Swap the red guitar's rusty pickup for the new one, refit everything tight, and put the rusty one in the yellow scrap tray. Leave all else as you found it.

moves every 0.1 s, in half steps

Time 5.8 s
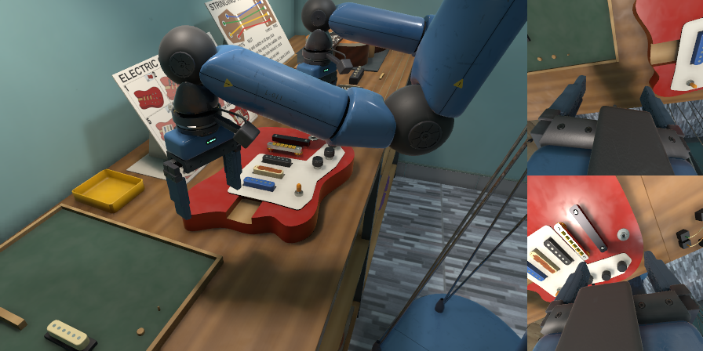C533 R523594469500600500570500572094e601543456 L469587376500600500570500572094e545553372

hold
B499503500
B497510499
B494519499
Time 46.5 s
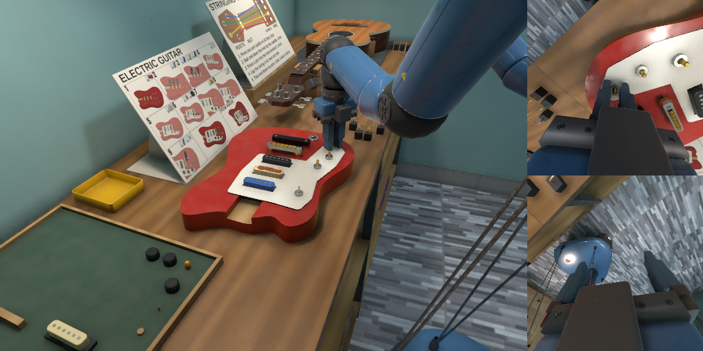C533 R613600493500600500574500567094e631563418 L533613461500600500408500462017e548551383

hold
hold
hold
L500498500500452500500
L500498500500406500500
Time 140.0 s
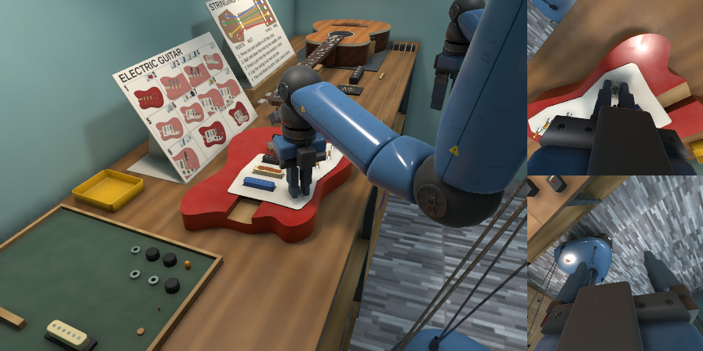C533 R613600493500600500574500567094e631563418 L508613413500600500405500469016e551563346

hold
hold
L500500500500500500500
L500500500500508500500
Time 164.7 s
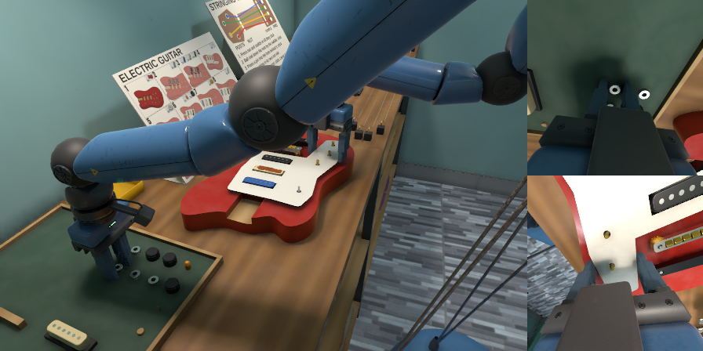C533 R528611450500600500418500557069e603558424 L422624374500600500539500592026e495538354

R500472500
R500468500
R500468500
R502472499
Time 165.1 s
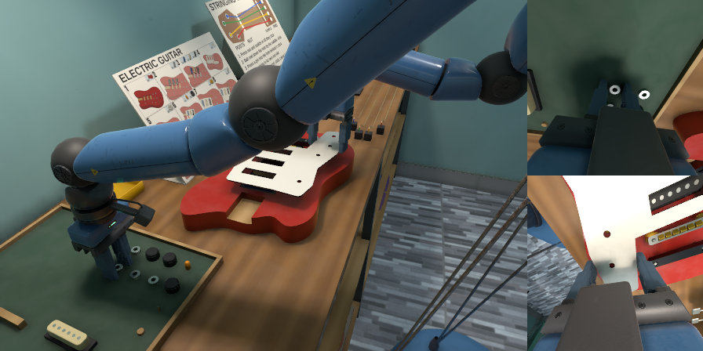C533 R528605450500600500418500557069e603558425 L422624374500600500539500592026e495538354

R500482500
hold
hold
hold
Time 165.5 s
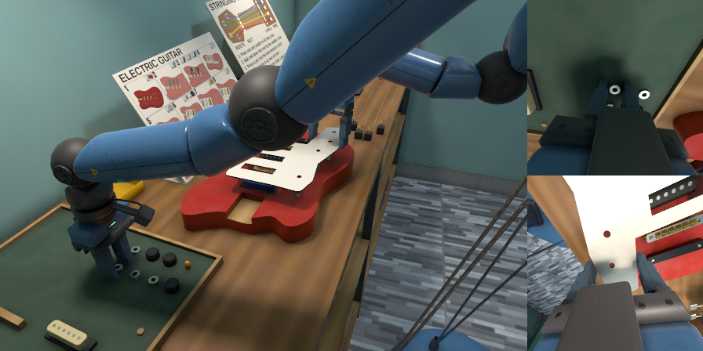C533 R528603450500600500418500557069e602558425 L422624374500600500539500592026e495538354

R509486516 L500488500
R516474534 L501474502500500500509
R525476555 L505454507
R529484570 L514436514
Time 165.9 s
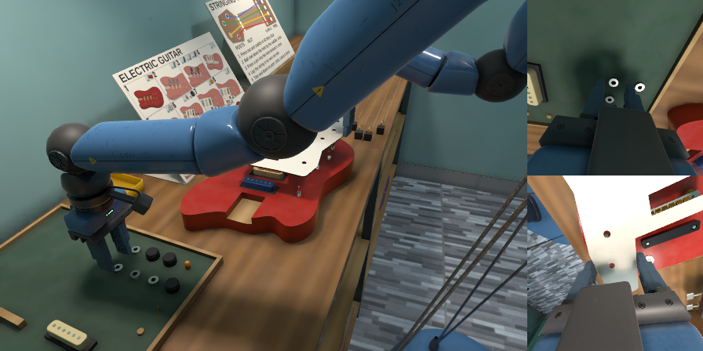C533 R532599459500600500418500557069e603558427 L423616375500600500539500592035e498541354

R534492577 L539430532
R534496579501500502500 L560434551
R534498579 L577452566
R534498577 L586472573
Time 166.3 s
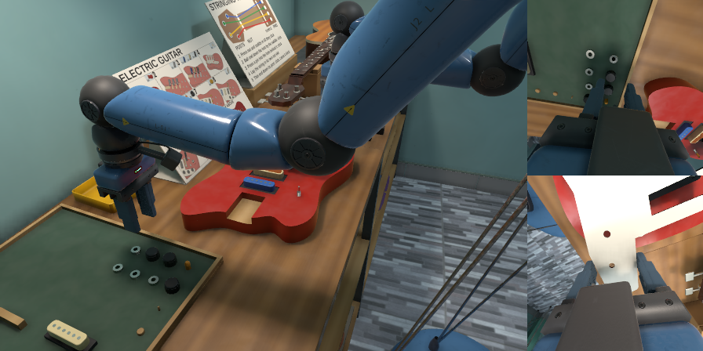C533 R539598475499600500418500557069e604557433 L434605384499600500539500592035e509549356

R532498578 L590488578
R530500574 L590496578
R527498560 L590500578
R520498544 L590500578
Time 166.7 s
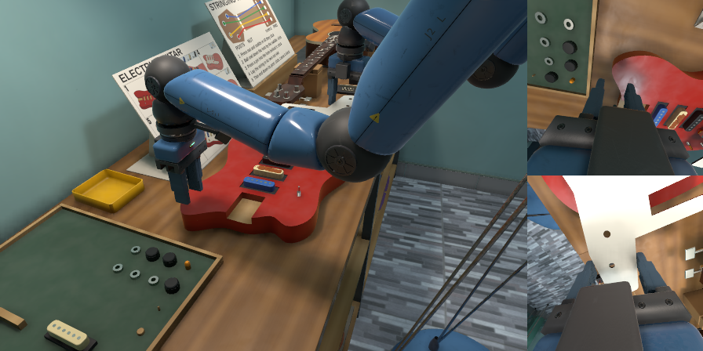C533 R546598492500600500418500557069e604556439 L456603404499600500539500592035e522554360

R510498524 L590500578
L589500576
L589500576
L589500576
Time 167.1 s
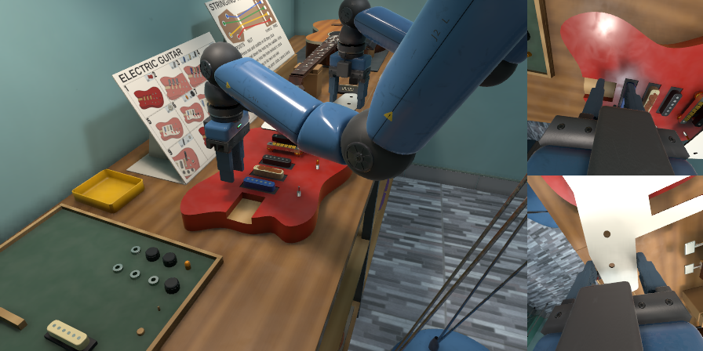C533 R547598494500600500418500557069e604555440 L474603418499600500539501592035e530556363

L584500574
L577500566
L557500550
L537498532
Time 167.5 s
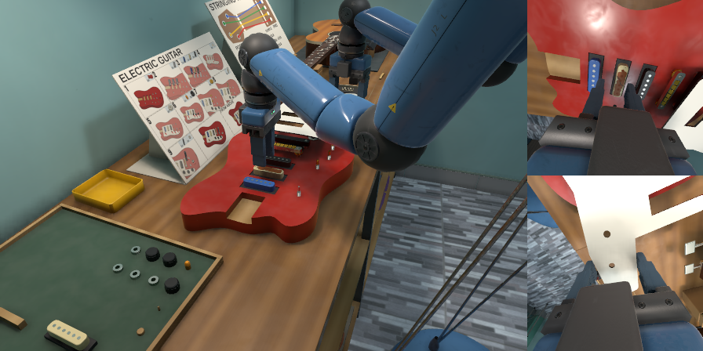C533 R547598494500600500418500557069e604555440 L491603433499600500539501592035e535556368

L517498515
L505500502
hold
hold
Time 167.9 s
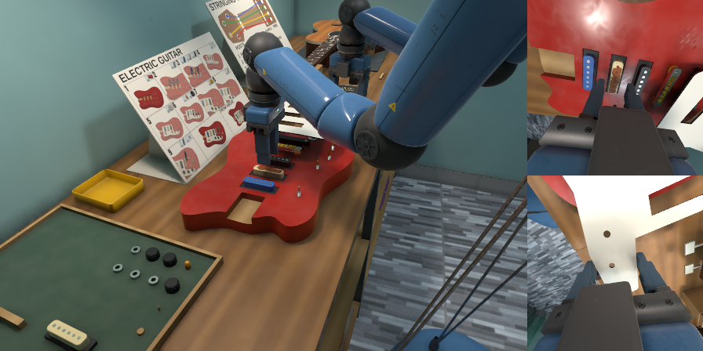C533 R546598494500600500418500557069e604555440 L492603434500600500539500592035e536556368

L500516500
L500534500
L500538500
L499534498
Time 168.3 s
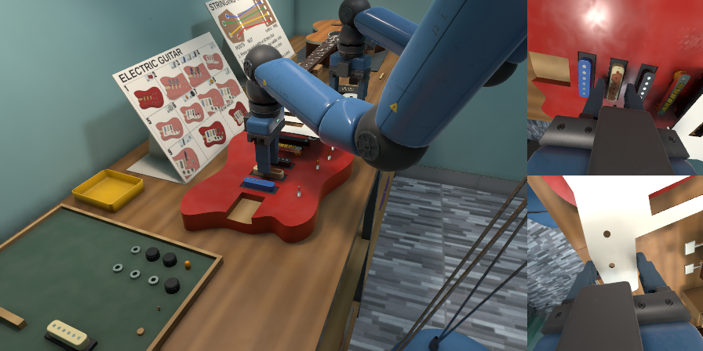C533 R546598494500600500418500557069e604555440 L492610435500600500539500592035e536556368

L499528498
L500520500
hold
hold
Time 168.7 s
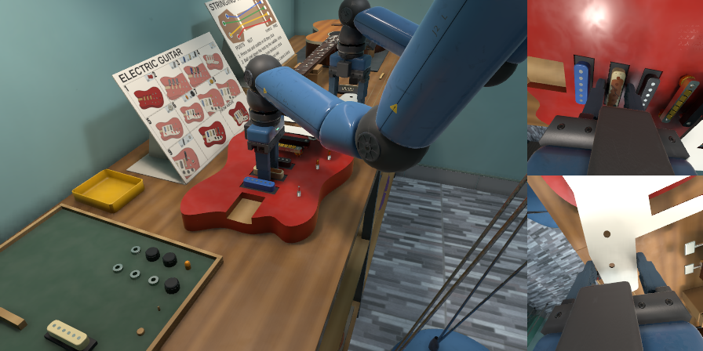C533 R546598494500600500418500557069e604555440 L492613435500600500539500592035e536556368

L500500500500500500464
hold
hold
hold
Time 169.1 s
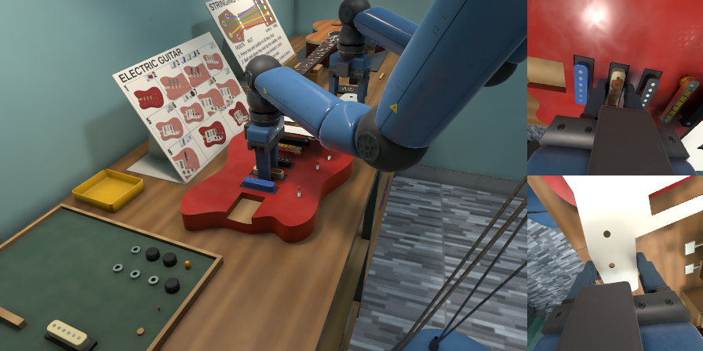C533 R546598494500600500418500557069e604555440 L492614435500600500539500592026e536556368

hold
hold
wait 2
L502494499
L502490499
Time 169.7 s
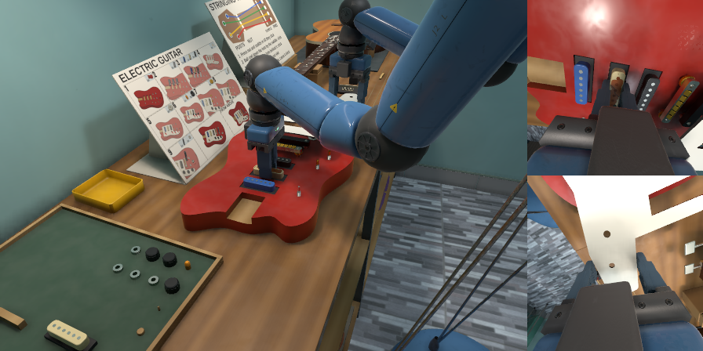C533 R546598494500600500418500557069e604555440 L492614435500600500539500592019e536556368

L500488500
L500482500
L500472500
L498466494
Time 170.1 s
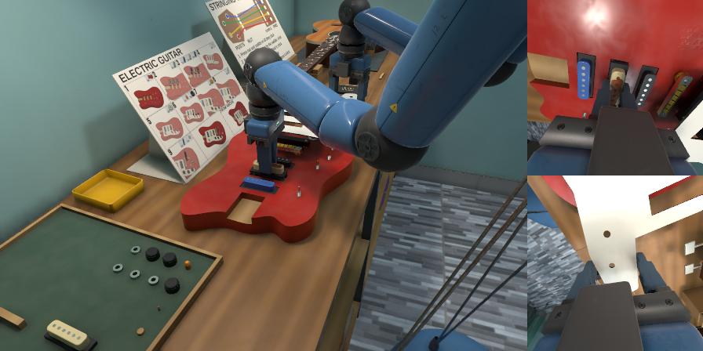C533 R546598494500600500418500557069e604555440 L492609435500600500539500592019e536556368

L479460474
L457460448
L437470424
L423484408
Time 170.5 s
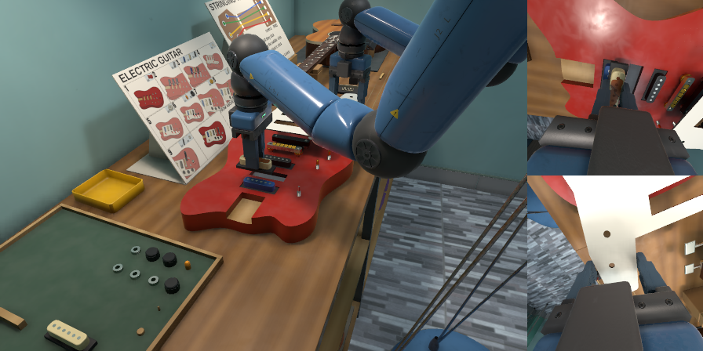C533 R547598494499600500418500557069e604555440 L483601424500600500539500592019e534557364

L416492400
L414496401
L416498400
L416500400
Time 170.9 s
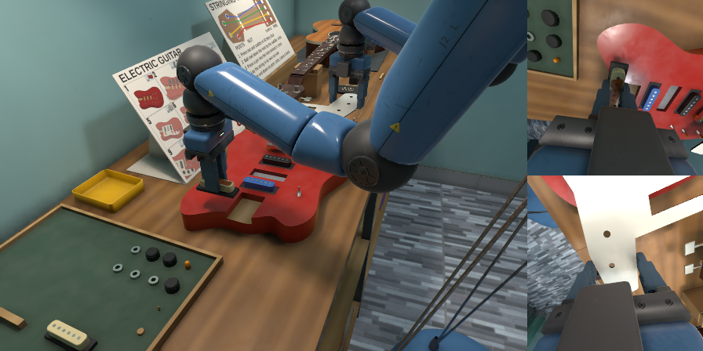C533 R546598494500600500418500557069e604555440 L465600402501600500539499592019e529557357

L414500401
L414500401
L416500400
L414500401
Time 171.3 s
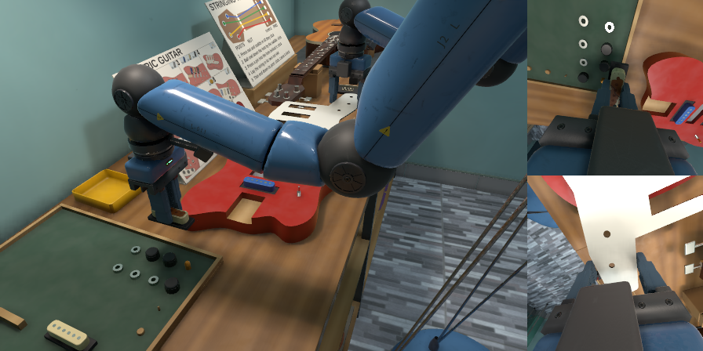C533 R546598494499600500418500557069e604555440 L446601380501600500539499592019e520555352

L415508403
L417520404
L425544412
L437566426
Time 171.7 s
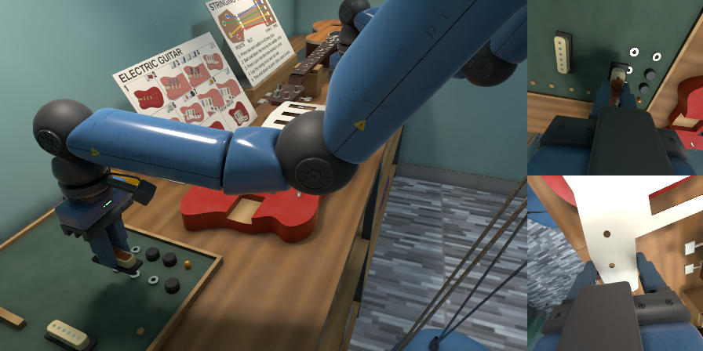C533 R546598494499600500418500557069e604555440 L428606359501600500539499592019e507549346

L460574456
L481566480
L496546495
L500526500
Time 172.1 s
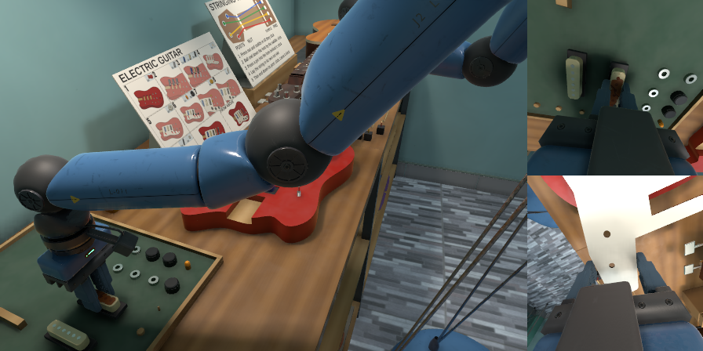C533 R546598494500600500418500557069e604555440 L423619353501600500539500592019e500544344

L501510502
L501502502
hold
hold
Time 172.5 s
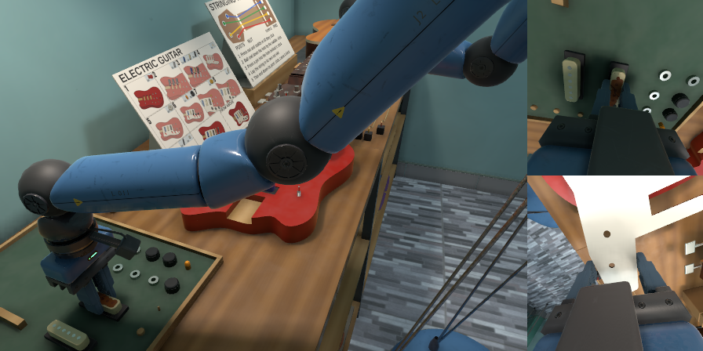C533 R547598494500600500418500557069e604555440 L423621353500600500539500592019e500544345

L500504500500500500517
hold
hold
hold
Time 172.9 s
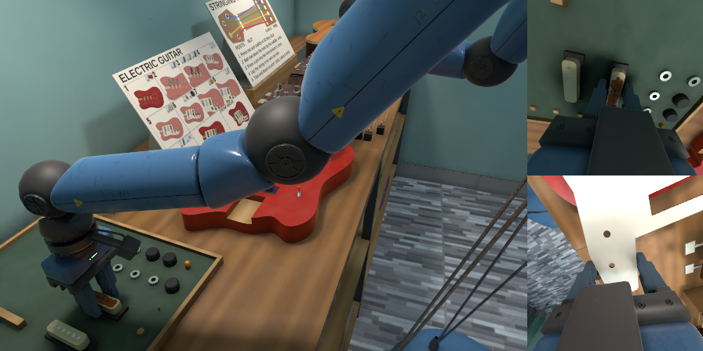C533 R547598494500600500418500557069e604555440 L423622353500600500539500592036e500544345

hold
hold
hold
hold
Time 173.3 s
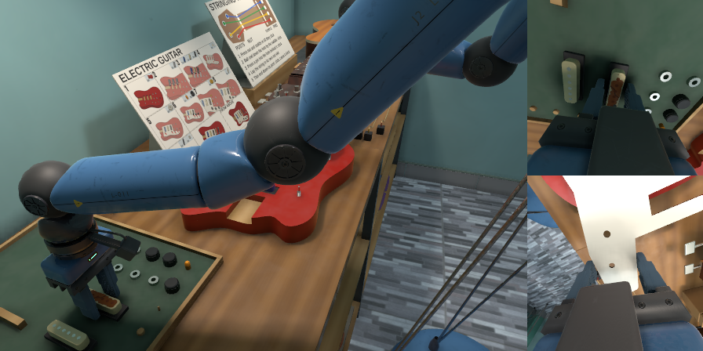C533 R546598494500600500418500557069e604555440 L423622353500600500539500592036e500544345

L500486500
L499476498
L493470483
L486470465500502500500
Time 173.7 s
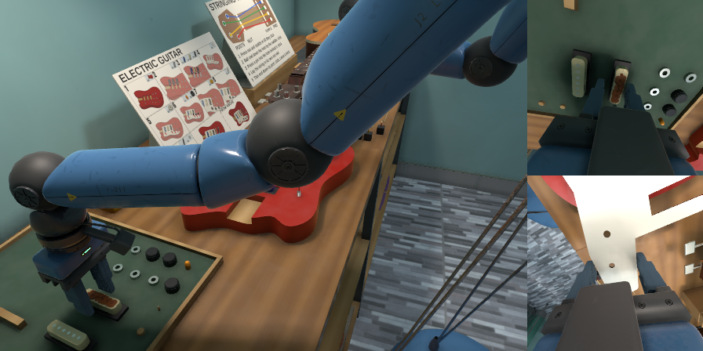C533 R546598494500600500418500557069e604555440 L422618352500600500539500592036e500544344

L479476448500504500500
L476488441
L477494449500502500500
L484498467500502500500
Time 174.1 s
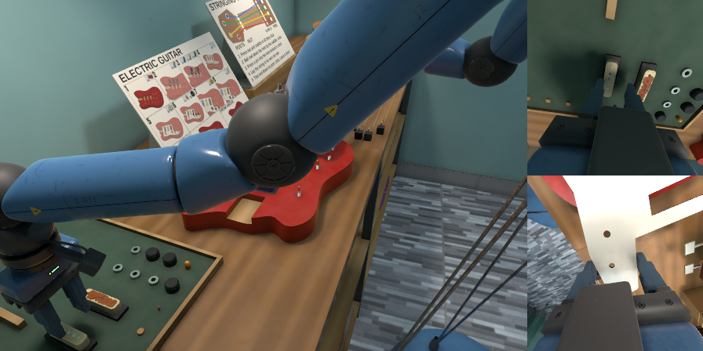C533 R546598494500600500418500557069e604555440 L417614339500600500542500591036e496541339

L494498485
L500498496
L500498500
hold
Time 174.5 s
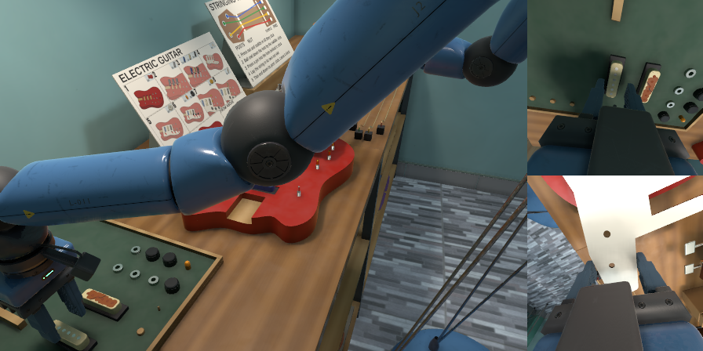C533 R547598494500600500418500557069e604555440 L416614338500600500542500591036e494540338

L500502500
L497518499
L497530497500502500500
L497530497
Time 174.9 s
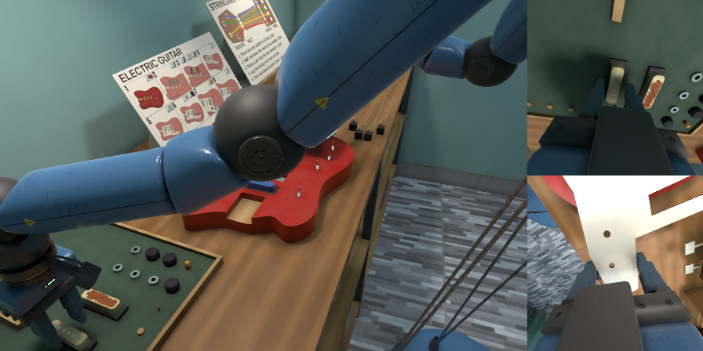C533 R546598494500600500418500557069e604555440 L416619338500600500543500590036e493538338

L499524498
L500512500
hold
hold
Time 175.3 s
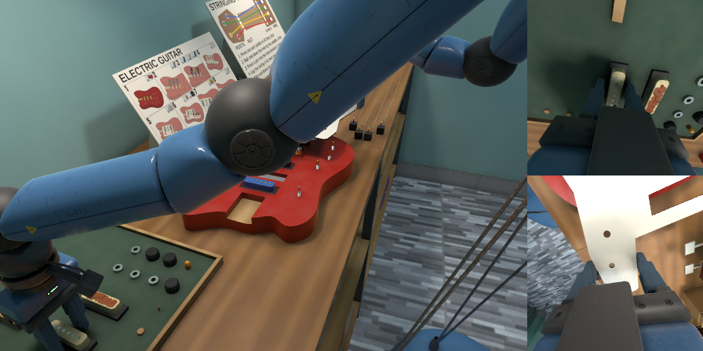C533 R546598494500600500418500557069e604555440 L415621338500600500543500590036e491536338

L502498499500500500464
hold
L500500500
hold
hold
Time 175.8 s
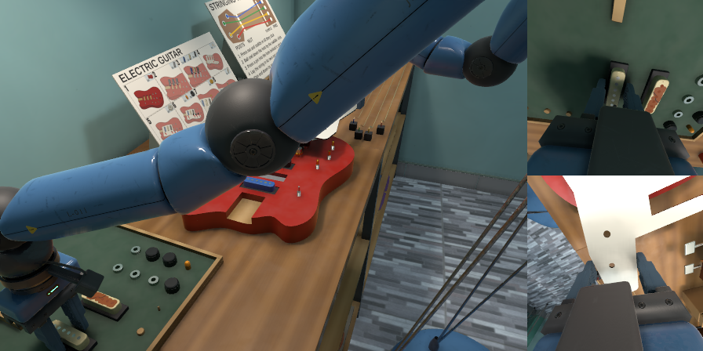C533 R546598494500600500418500557069e604555440 L415621338500600500543500590025e491536338

hold
hold
hold
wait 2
L500488500
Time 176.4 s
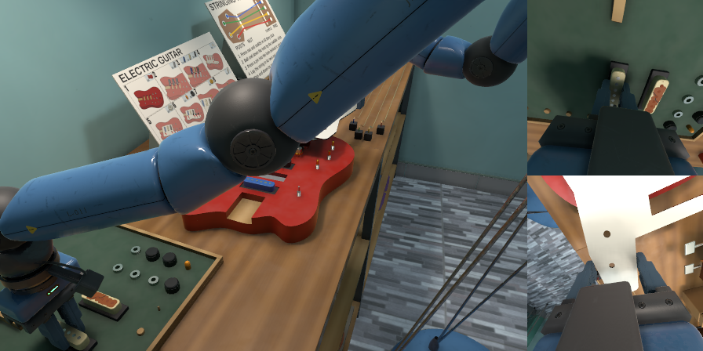C533 R546598494500600500418500557069e604555440 L415621338500600500543500590019e491536338

L500472500
L505450507
L517434519
L538432545
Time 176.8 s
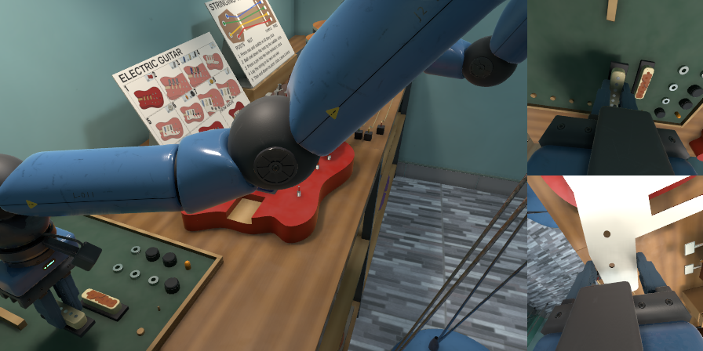C533 R546598494500600500418500557069e604555440 L418609341500600500543500591019e496541339

L559438569
L570456586
L575476594
L579492597502498499500
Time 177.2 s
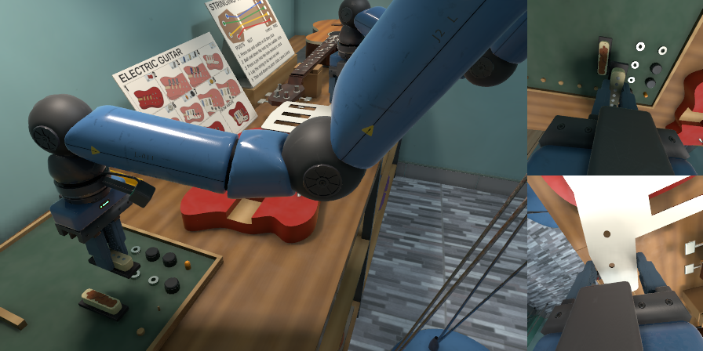C533 R547598494500600500418500557069e604555440 L433601360499600500542501591019e510551345

L579498597
L579500597
L579500597499498498500
L579500597
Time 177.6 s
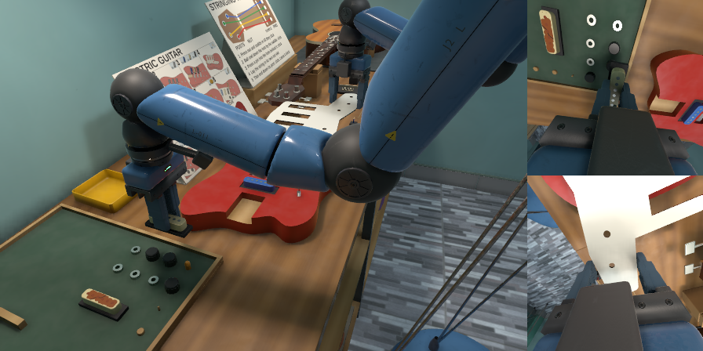C533 R546598494500600500418500557069e604555440 L450601382500600499541501591019e522556351

L577500598
L577502598
L579502597
L579500597502498499500
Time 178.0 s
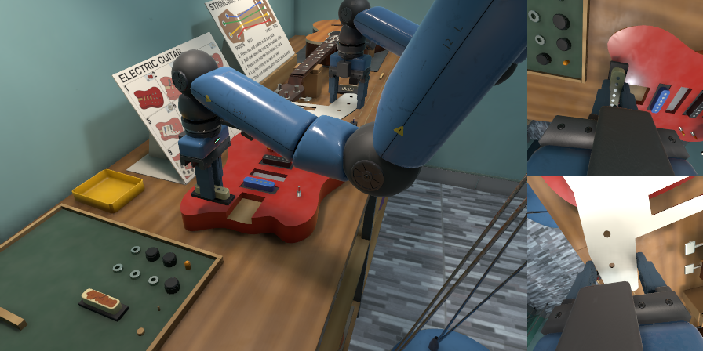C533 R546598494500600500418500557069e604555440 L467601403500600499541501591019e530558356

L579500597
L577500598
L577500598
L573510593
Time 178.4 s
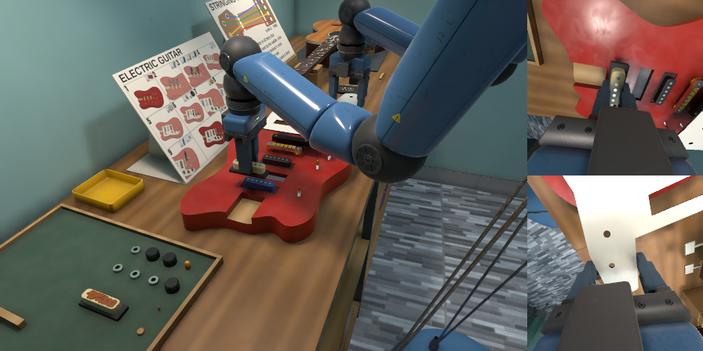C533 R546598494500600500418500557069e604555440 L484602424500600500540501592019e534557363

L564520582
L544530553
L521534526
L506522508502498499500
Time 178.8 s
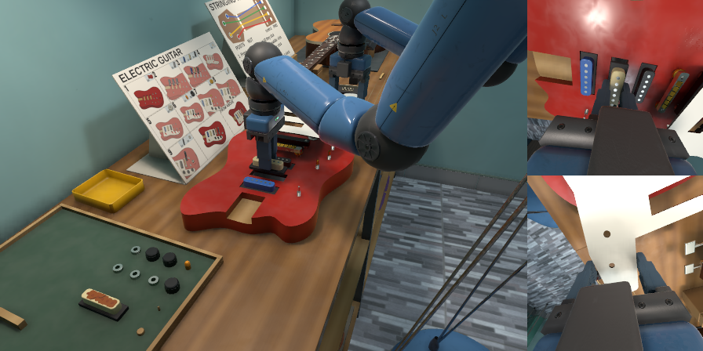C533 R547598494500600500418500557069e604555440 L492608434500600500540500592019e536556368

hold
hold
L502500499
hold
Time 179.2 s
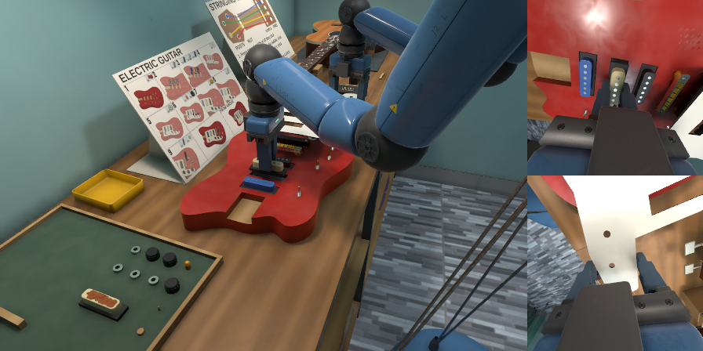C533 R546598494500600500418500557069e604555440 L492608434500600500539500592019e536556368

hold
L500506500500502500500
L500514500
L501516502
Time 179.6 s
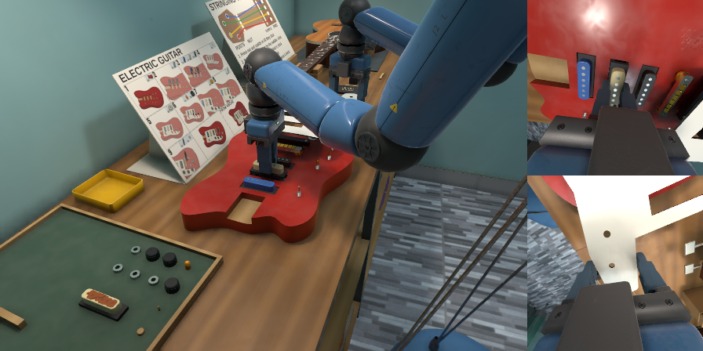C533 R546598494500600500418500557069e604555440 L492611435500600500540500592019e536556368

L501514502
L502508499
hold
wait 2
L499498498
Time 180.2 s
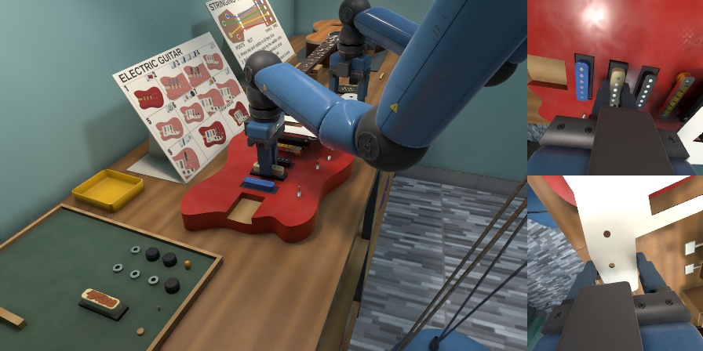C533 R547598494500600500418500557069e604555440 L492612435500600500540500592019e536556368

L499492498
L500490500
hold
hold
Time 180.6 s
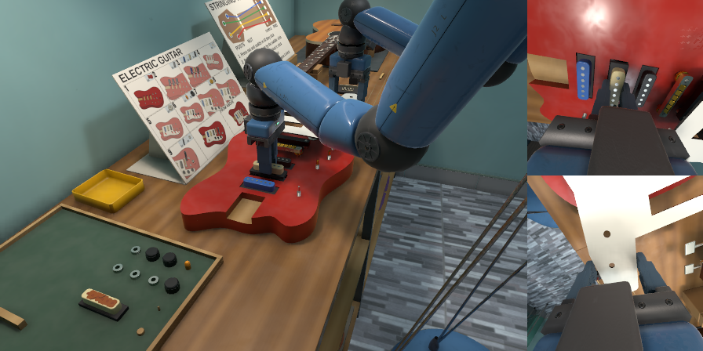C533 R546598494500600500418500557069e604555440 L492611435500600500540500592019e536556368

hold
L500506500
L500512500
L500508500
